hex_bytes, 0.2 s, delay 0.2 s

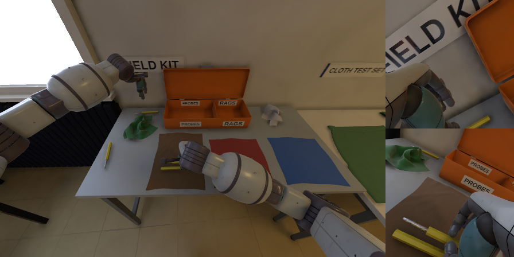R -48 595 364, -14 99 -1, -2 0 100, 1, tips 24 42 132, 27 71 135, 9 55 81. L -300 444 741, -1 100 10, 9 10 -99, 32, tips 22 -32 153, 29 -84 155, 6 -84 154. Base. Head 0 45. Camera 1447, 0 71 71, 100 0 0

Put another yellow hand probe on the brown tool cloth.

8017FB817800800800FFF800800800800800800800800800800800800800800800BB3800800800800800800800800800800800800800800
